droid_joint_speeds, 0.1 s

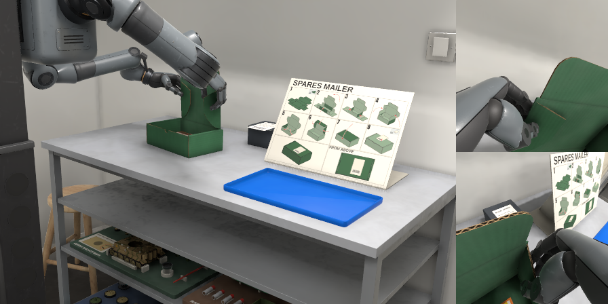R joints 39 37 -54 103 26 -93 130, 602 -104 980, 17 37 -91, 45 -85 -26, 19, tips 17 30 123, 25 69 125, 6 64 124, -14 62 121. L joints 21 19 -11 83 71 -49 15, 659 91 978, -3 -85 -52, -100 6 -5, 0, tips 14 -41 120, 24 -57 123, 6 -58 123, -14 -58 121. Torso joints 773. Base. Camera -716 -1286 1307, 74 62 -28, 65 -76 2

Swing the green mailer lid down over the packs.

[0.00, 0.00, 0.00, -0.01, 0.00, 0.00, 0.00, 1.00, 0.003, 0.055, -0.024, 0.001, -0.031, -0.012, 0.000, -0.022, -0.015, 0.000, 0.000, 0.000, 0.01, 0.00, 0.00, -0.02, 0.00, 0.00, -0.01, 1.00, 0.000, 0.000, 0.000, 0.000, 0.000, 0.000, 0.000, 0.000, 0.000, 0.000, 0.000, 0.000, 0.000, 0.000, 0.000, 0.00]
